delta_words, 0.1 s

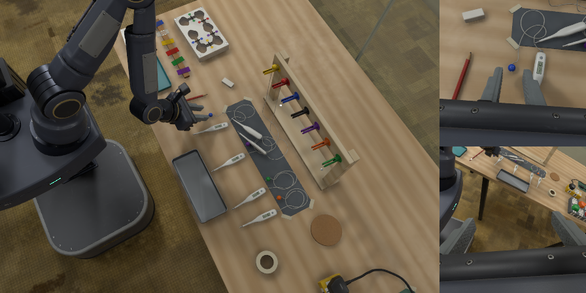R -503 613 29, 69 57 44, 70 -38 -60, 110. L -59 977 512, 63 71 31, 45 0 -89, 28. Camera 1025, 0 93 38, 100 0 0

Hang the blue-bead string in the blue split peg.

R tipaway 0 L right 2 down 4 away 2
